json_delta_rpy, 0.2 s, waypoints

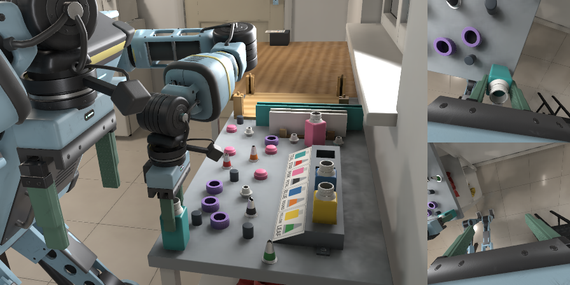R 340 -314 271, 0 0 -100, 0 -100 0, 110. L 332 -34 64, -1 -1 -100, 1 -100 1, 44. Base. Camera 581 -666 515, -23 88 -41, 97 23 -5

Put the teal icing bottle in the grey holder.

{"right": {"position": {"x": -1.1, "y": 0.5, "z": -0.3}}, "left": {"position": {"x": 9.7, "y": 2.3, "z": 20.0}, "grip": 0.34}, "base": {"forward": -0.7, "left": 0.3, "turn_left": 0.0}}
